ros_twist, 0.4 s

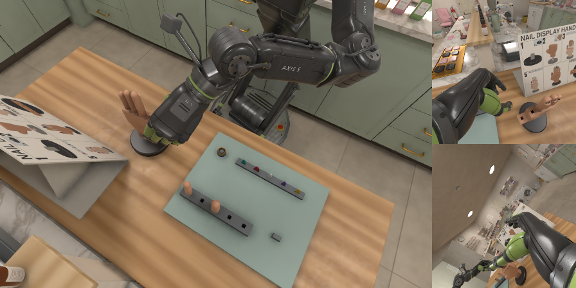R 521 -299 341, 32 93 17, 94 -33 5, 96, tips 15 -12 123, 21 106 124, 4 106 125, -13 107 122, -28 104 102. L 686 177 208, 13 -50 -86, -97 -26 1, 17, tips 15 -24 125, 15 -69 126, 7 -44 74, -10 -40 66, -21 -40 59. Base. Camera 806 459 643, -36 -33 -87, -69 72 1

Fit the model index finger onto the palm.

right_twist: {linear: {x: 0.000, y: 0.000, z: 0.000}, angular: {x: 0.00, y: 0.00, z: 0.00}}
right_gripper: {position: 0.096}
right_thumb: {thumb_x: 0.000, thumb_y: 0.000, thumb_z: 0.000}
right_index: {index_x: 0.000, index_y: 0.000, index_z: 0.000}
right_middle: {middle_x: 0.000, middle_y: 0.000, middle_z: 0.000}
right_ring: {ring_x: 0.000, ring_y: 0.000, ring_z: 0.000}
right_little: {little_x: 0.000, little_y: 0.000, little_z: 0.000}
left_twist: {linear: {x: 0.039, y: 0.182, z: -0.129}, angular: {x: -0.05, y: 0.00, z: -0.08}}
left_gripper: {position: 0.017}
left_thumb: {thumb_x: 0.000, thumb_y: 0.000, thumb_z: 0.000}
left_index: {index_x: 0.000, index_y: 0.000, index_z: 0.000}
left_middle: {middle_x: 0.000, middle_y: 0.000, middle_z: 0.000}
left_ring: {ring_x: 0.000, ring_y: 0.000, ring_z: 0.000}
left_little: {little_x: 0.002, little_y: 0.003, little_z: 0.001}
cmd_vel: {linear: {x: 0.000, y: 0.000}, angular: {z: 0.000}}
